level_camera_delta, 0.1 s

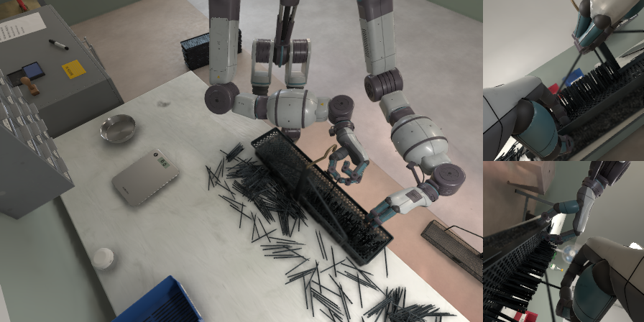R 300 728 391, -59 25 -77, 79 -4 -62, 0, tips 24 48 133, 28 66 136, 9 54 84. L 431 834 299, -51 82 -27, 72 58 39, 19, tips 21 -38 153, 30 -78 155, 5 -77 155. Camera 886, -1 84 54, 100 1 0

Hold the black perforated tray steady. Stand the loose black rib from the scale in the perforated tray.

R495508490497512503500t500502499i500498499m500500500 L499502499500500500498t501498500i500500500m500501500
